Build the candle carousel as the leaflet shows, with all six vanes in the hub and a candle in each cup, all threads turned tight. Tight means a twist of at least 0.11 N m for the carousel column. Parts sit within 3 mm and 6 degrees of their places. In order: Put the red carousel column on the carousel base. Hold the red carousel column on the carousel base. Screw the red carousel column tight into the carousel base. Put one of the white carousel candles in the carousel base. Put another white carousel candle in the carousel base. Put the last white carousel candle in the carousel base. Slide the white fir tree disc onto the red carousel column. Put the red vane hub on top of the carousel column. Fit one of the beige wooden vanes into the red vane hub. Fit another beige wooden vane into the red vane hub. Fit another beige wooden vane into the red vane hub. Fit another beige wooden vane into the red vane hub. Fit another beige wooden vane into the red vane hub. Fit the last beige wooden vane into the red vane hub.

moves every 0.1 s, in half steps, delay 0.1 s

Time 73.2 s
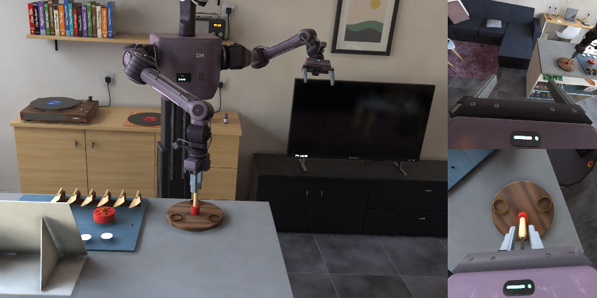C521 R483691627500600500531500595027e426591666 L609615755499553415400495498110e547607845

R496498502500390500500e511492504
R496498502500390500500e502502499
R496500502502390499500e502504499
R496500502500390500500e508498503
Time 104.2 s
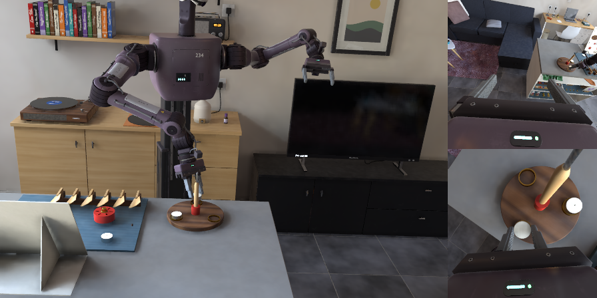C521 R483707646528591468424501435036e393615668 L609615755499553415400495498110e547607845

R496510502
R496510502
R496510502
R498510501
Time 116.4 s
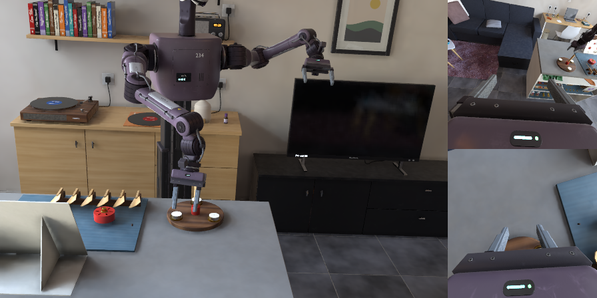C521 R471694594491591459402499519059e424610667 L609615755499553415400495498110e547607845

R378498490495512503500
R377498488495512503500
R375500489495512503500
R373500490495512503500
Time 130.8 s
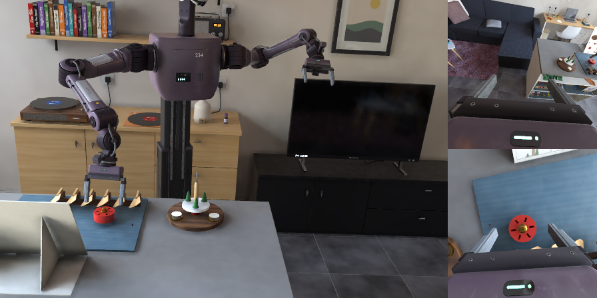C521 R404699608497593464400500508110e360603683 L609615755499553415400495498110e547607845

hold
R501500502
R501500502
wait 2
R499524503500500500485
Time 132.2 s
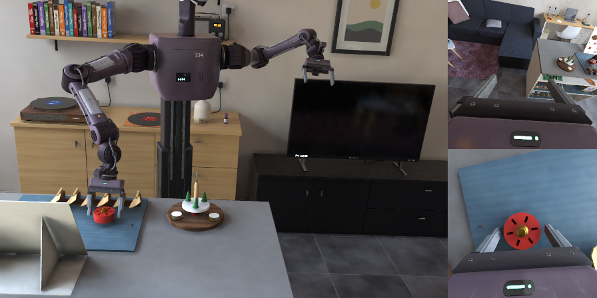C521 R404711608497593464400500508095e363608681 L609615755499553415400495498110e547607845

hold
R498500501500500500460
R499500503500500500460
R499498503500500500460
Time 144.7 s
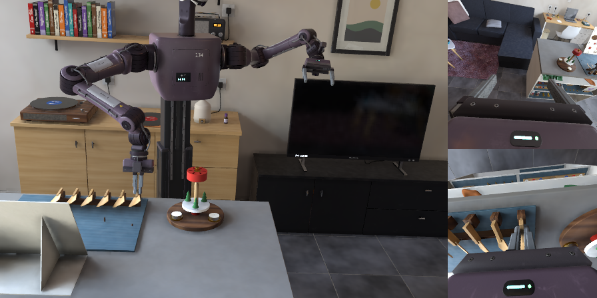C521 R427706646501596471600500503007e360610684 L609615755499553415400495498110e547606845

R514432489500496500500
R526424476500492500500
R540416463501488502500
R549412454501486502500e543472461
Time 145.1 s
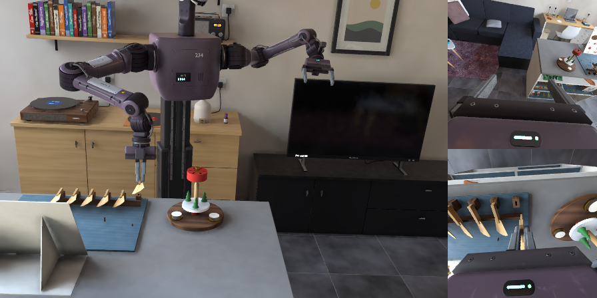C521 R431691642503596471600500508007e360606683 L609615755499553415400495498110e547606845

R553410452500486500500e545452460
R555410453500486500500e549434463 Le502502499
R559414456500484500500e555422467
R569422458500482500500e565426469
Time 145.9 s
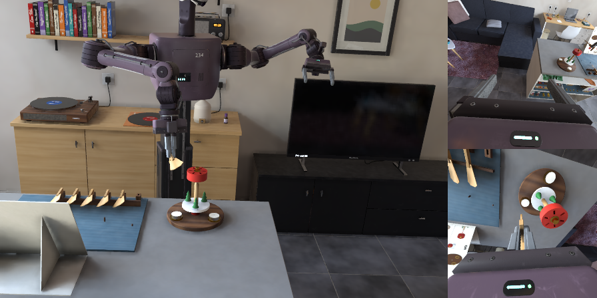C521 R464658623509596472594501535007e387582669 L609615755499553415400495498110e547607845

R603506484499478498500
R587514487499480498500
R563522487499486498500
R535520490499492498500
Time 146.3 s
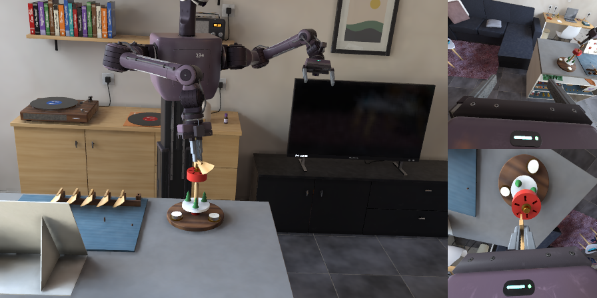C521 R485660619514596475587500549007e406582665 L610615755499553415400495498110e547607845

R510510497
hold
hold
hold
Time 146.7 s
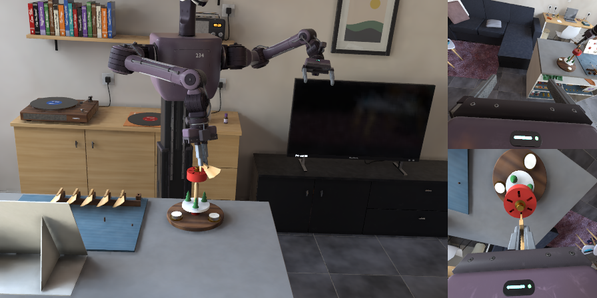C521 R488663618515596475586500551007e411584665 L609615755499553415400495498110e547607845

hold
hold
R498502501
R497506499
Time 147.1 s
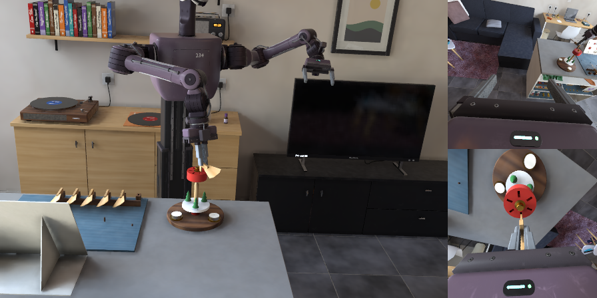C521 R489663618515596475586500551007e411584665 L610615755499553415400495498110e547607845

R496506500
R496504502
R496504502e509496500
R496504502
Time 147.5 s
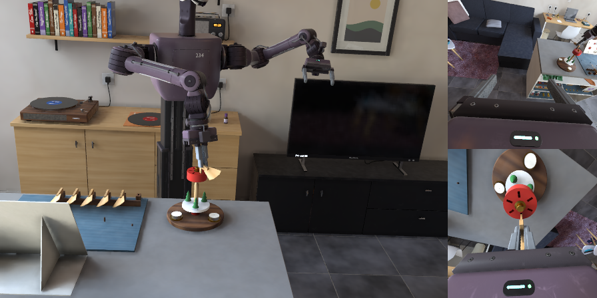C521 R489664618515596475586500551007e411585665 L609615755499553415400495498110e547607845

R497504504
R496504502
R496506502
R496508502
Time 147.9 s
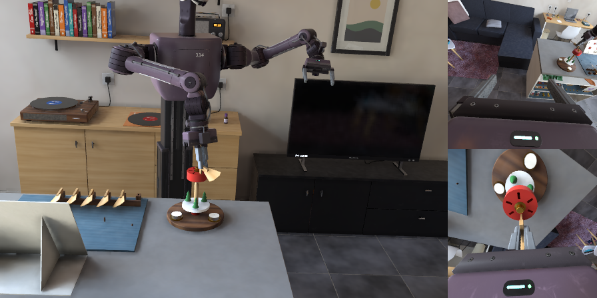C521 R489665618515596475586500551007e411584665 L609615755499553415400495498110e547607845

R496510502
R498510501
R498510501
R496510502
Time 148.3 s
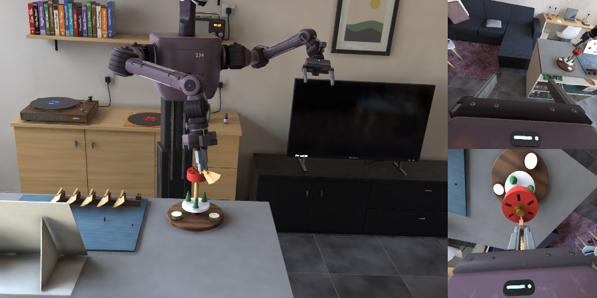C521 R489668618515596475586500551007e412586664 L609615755499553415400495498110e547607845

R496510502
R496508502
R496506502
hold
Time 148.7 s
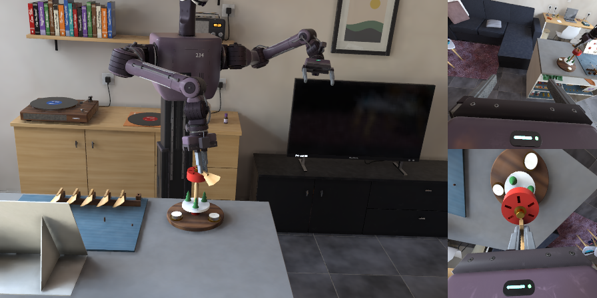C521 R489669618515596475586500551007e412587664 L609615755499553415400495498110e547606845

R496504502
hold
R496498502
hold
hold
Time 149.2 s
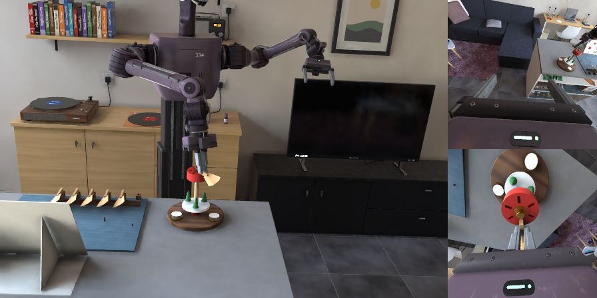C521 R489670618515596475586500551007e412587664 L609615755499553415400495498110e547607845

hold
R498498501500500500519
hold
hold
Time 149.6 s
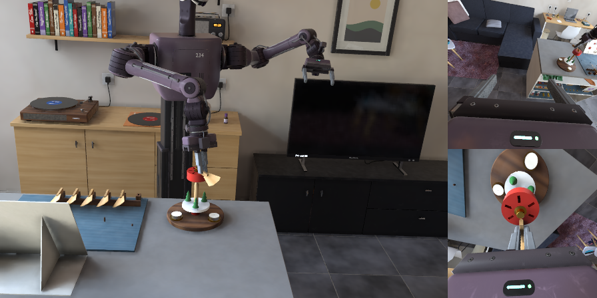C521 R489670618515596475586500551007e412587664 L609615755499553415400495498110e547607845

hold
hold
hold
R496496502
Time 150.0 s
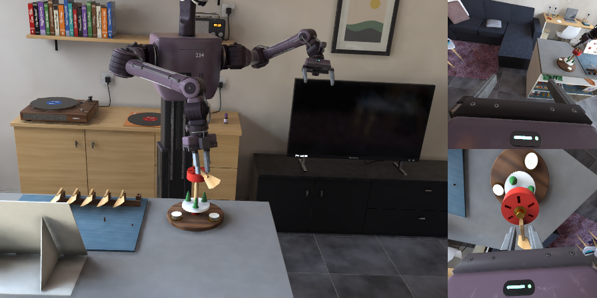C521 R489670618515596475586500551026e412587664 L609615755499553415400495498110e547606845

R496480502
R495458503
R469452513500506500500
R436462524500512500500
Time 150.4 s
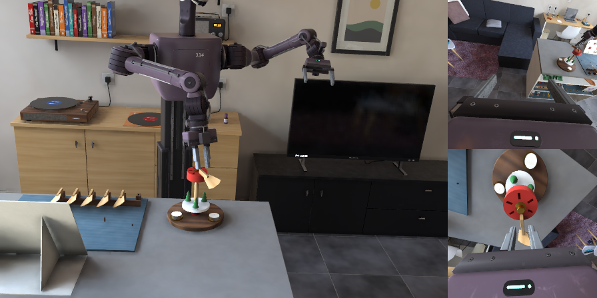C521 R488664618515596475586500551026e411585665 L610615755499553415400495498110e547607845

R407476534500516500500
R387490541500520500500e401494517
R381502544500522500500e400500524
R383512543502522499500e406506530
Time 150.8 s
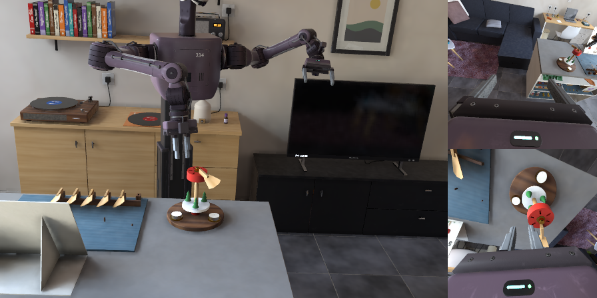C521 R467660626511595472592500539026e393582667 L609615755499553415400495498110e547607845

R389528541502522499500
R393546541501520502500
R401564539501518502500
R408574535500518500500
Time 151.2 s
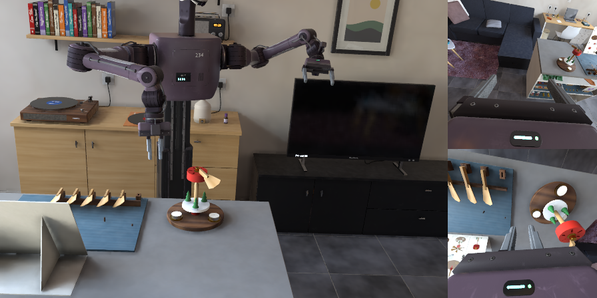C521 R443668635507596471597500523026e371586675 L609615755499553415400495498110e547606845

R413582531500516500500
R419588530500514500500
R424588530500514500500
R427582529500514500500
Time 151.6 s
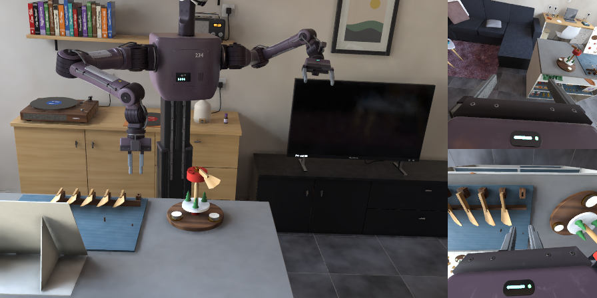C521 R424686641503596471599500511026e358594684 L609615755499553415400495498110e547606845

R440568522500510500500e475512530
R455550517500508500500
R476526510
R491510504
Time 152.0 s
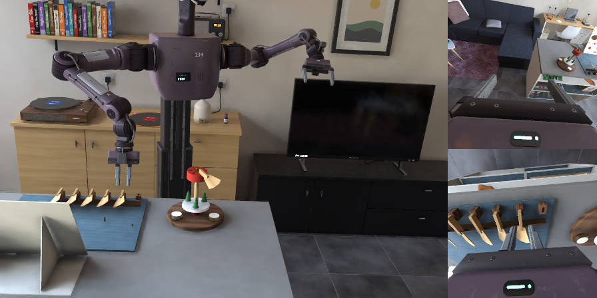C521 R413700646501596471600500504026e351598691 L609615755499553415400495498110e547606845

hold
hold
R499514503
R498530501500502500500
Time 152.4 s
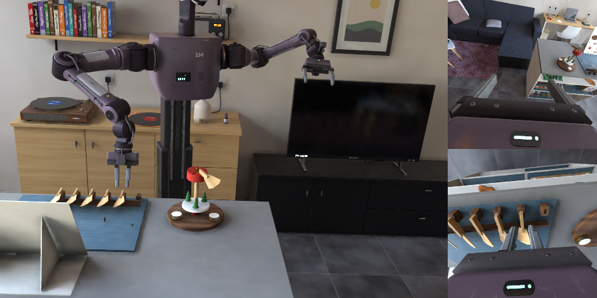C521 R413701646501596471600500504026e351598692 L609615755499553415400495498110e547606845

R498536501
R498532501
R497518504
hold
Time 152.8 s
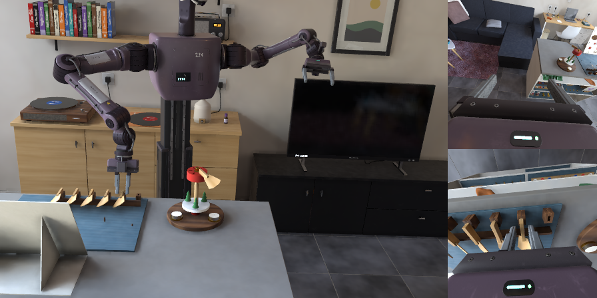C521 R412709646500596471600501503026e353600690 L609615755499553415400495498110e547606845

hold
hold
R500500500499500498474
hold
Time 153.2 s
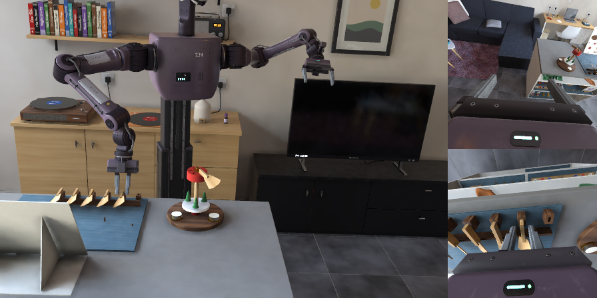C521 R412709646501596471600500503026e353600690 L609615755499553415400495498110e547606845

R498500501500500500500
hold
hold
hold
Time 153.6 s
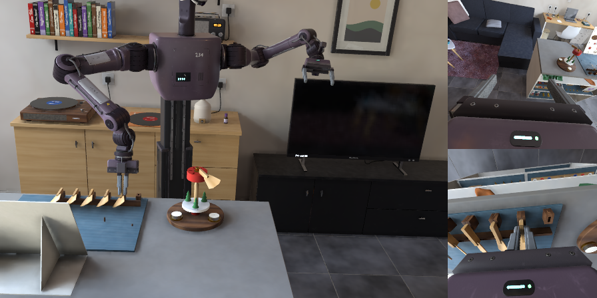C521 R412709646501596471600500503007e353600690 L609615755499553415400495498110e547606845

R498494501
R498474501
R501452502500498500500
R513436498500492500500
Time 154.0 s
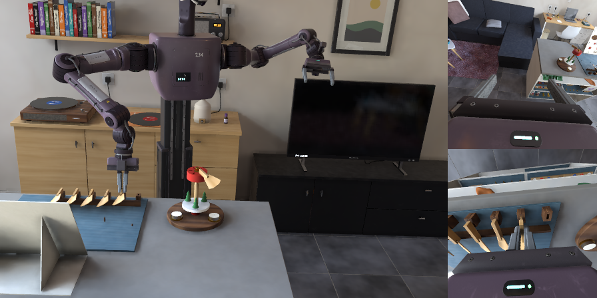C521 R413705646501596471600500503007e352600690 L609615755499553415400495498110e547606845

R530428494500484500500
R552422488500472500500e515474480
R569418482500460500500e524474471
R577414480501458502500e534476464
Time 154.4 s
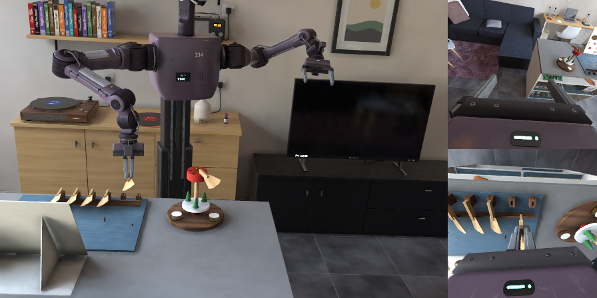C521 R421688644506595471598500520007e352596690 L609615755499553415400495498110e547606845

R578414482501458502500e536472465
R581416483500454500500e542468462
R583418484500452500500e546468462
R591430487500450500500e558468459
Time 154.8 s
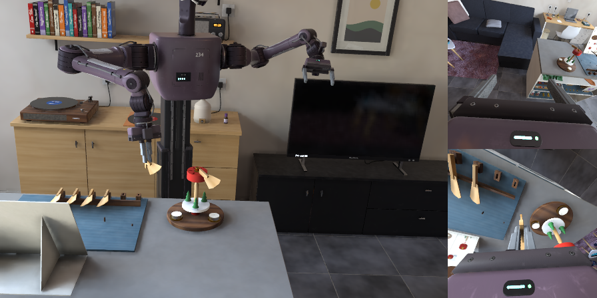C521 R440669639515596475585500552007e360590683 L609615755499553415400495498110e547606845

R600444492500446500500e569470458
R610458493502442499500e578472458
R614474496501440497500e587478460
R615488498499438498500
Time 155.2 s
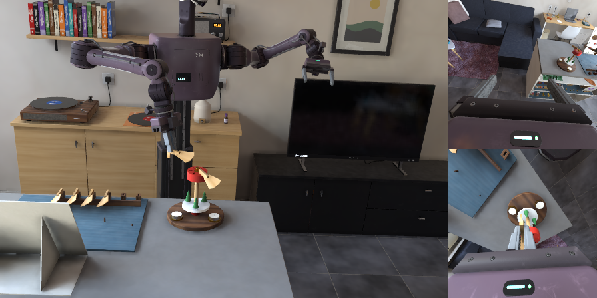C521 R463658637524596484556500583007e375583673 L609615755499553415400495498110e547607845

R611500495499438498500
R600510481499442498500
R582516467499450498500
R553518459499464498500
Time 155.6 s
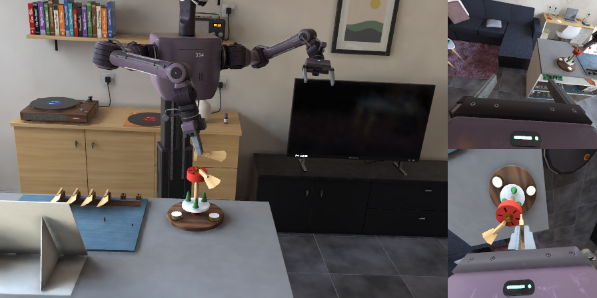C521 R488659634529596497513499599007e397581666 L610615755499553415400495498110e547606845

R524518457497478499500
R505510473497490499500
hold
hold
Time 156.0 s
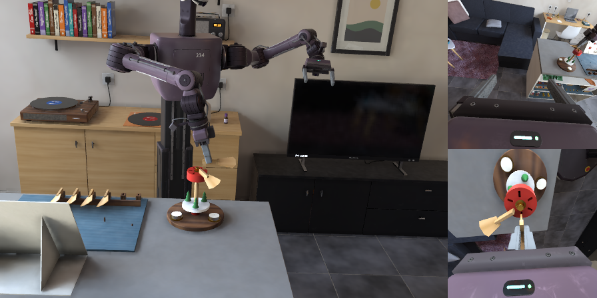C521 R494663626529596501498500600007e410582665 L610615755499553415400495498110e547607845

R497496504500500500500
hold
R498500501
R498504501
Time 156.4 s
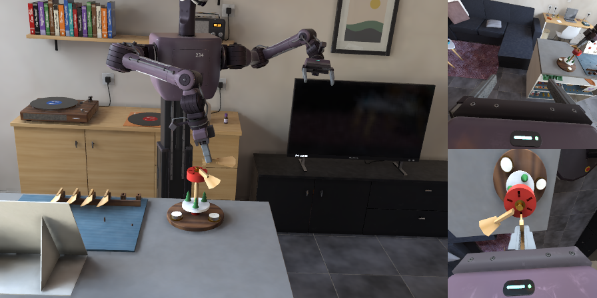C521 R493662627529596501498500600007e410582665 L609615755499553415400495498110e547607845

R498506501
R498506501
R496504502
R496504502
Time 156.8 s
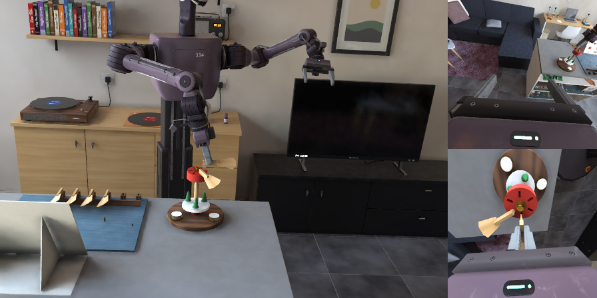C521 R494664627529596501498500600007e410583665 L609615755499553415400495498110e547607845

R496504502
R496504502
R496504502e507494501
R496506502e507494501
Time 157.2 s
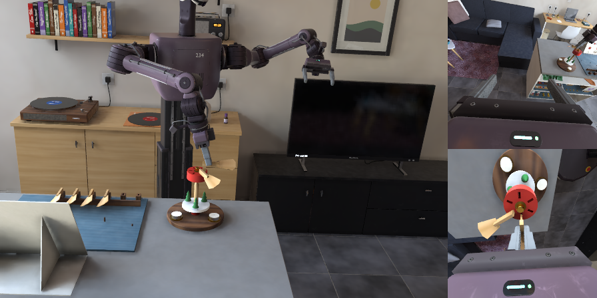C521 R494665627529596501498500600007e410583665 L609615755499553415400495498110e547607845

R497506504e506504499
R496508502
R498510501
R498510501
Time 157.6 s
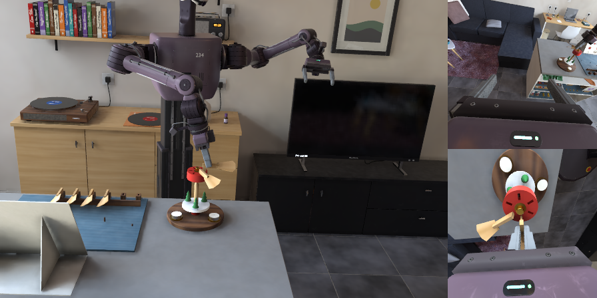C521 R494667627529596501498500600007e411583665 L609615755499553415400495498110e547606845

R498508501
R497508499499504498500
R497508499499508498500
R497504495500518500500
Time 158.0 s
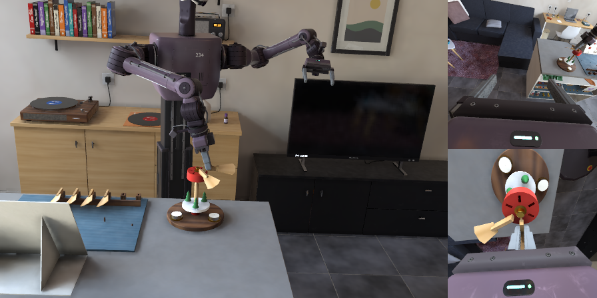C521 R494669626529596500500500600007e411585664 L609615755499553415400495498110e547606845

R497500490500530500500
R497500488500536500500
R495500489499536498500
R495498489499536498500
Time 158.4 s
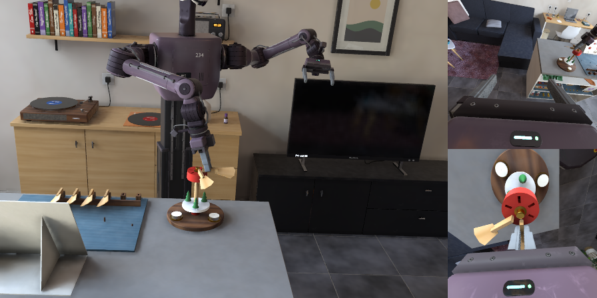C521 R493670624528596494523500597007e410586664 L609615755499553415400495498110e547606845

R493498490500536500500
R493498490500536500500
R493500490499534498500
R491498491499534498500e504500500
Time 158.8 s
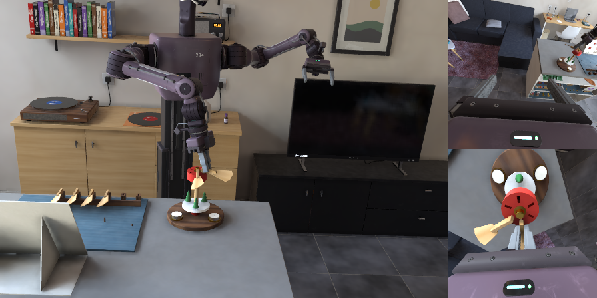C521 R492670622525596486549500587007e410588664 L609615755499553415400495498110e547606845

R491498491500536500500
R489498492500536500500
R489500492500536500500
R488500493498536501500
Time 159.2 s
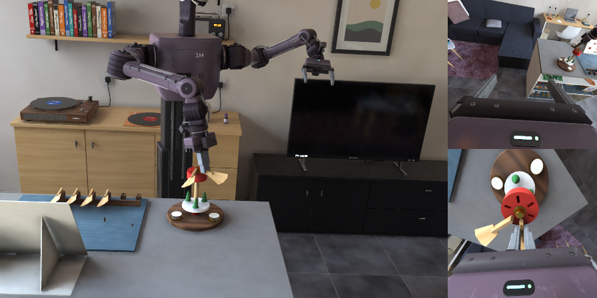C521 R491669619521596480571500570007e410589664 L609615755499553415400495498110e547607845

R488500493497534499500
R489500496499524498500
R492502497500514500500
R496502500500508500500
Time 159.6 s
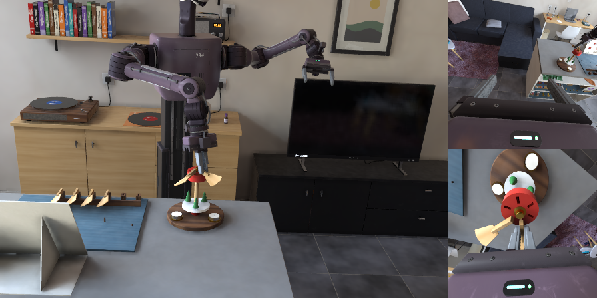C521 R489670618516596475585500553007e411590664 L609615755499553415400495498110e547607845

hold
hold
R496500502500500500519
hold
hold
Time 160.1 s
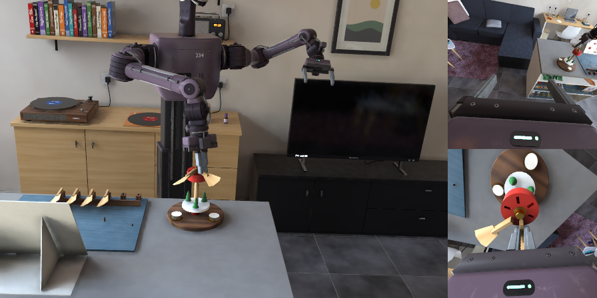C521 R489670618515596475586500551007e412590664 L609615755499553415400495498110e547607845

hold
hold
hold
R498494501
R498474501
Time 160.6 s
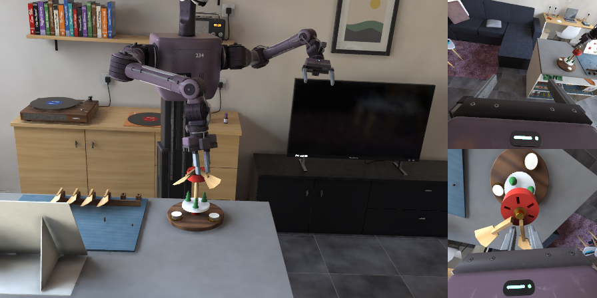C521 R489670618515596475586500551026e412590664 L609615755499553415400495498110e547607845

R490452503
R461450512499504498500e468470502
R431462522497510499500
R401478530497516499500
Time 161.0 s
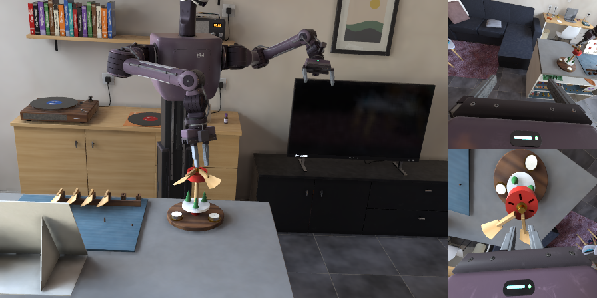C521 R486662619515596475587500550026e407586664 L610615755499553415400494498110e547607845

R385492533497518499500e400490519
R381500535497518499500e400486528
R382504537500520500500e406494534
R385514538500520500500
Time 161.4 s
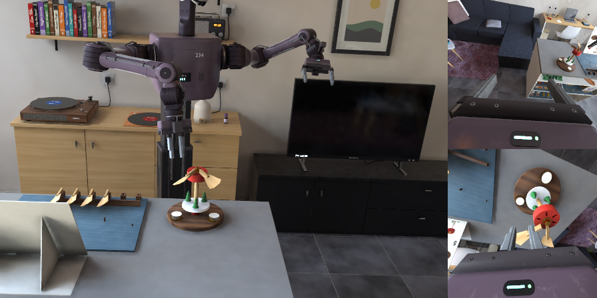C521 R462660626512595470592501538026e385583669 L609615755499553415400495498110e547606845

R387526537498518501500
R390540533498516501500
R395554531498516501500
R401568530497516499500
